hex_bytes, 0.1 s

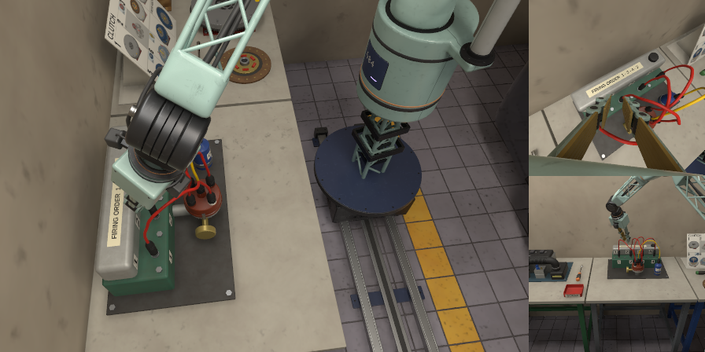R -247 712 416, -36 90 24, 53 -1 85, 30. Base. Camera 991, 0 84 54, 100 0 0

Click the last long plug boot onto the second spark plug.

8617DD7508787FF6EBD3E800800800
